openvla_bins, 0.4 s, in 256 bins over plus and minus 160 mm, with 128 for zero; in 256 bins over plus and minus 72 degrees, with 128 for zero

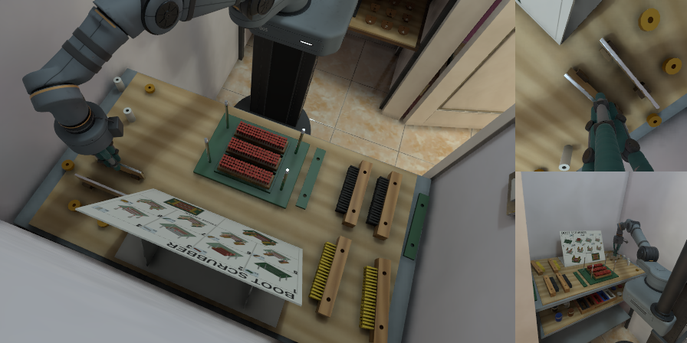R -372 -24 844, -5 40 91, -37 84 -39, 12. Base. Camera 838, 5 -41 -91

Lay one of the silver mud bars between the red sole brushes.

128 127 125 128 128 128 0 128 128 128
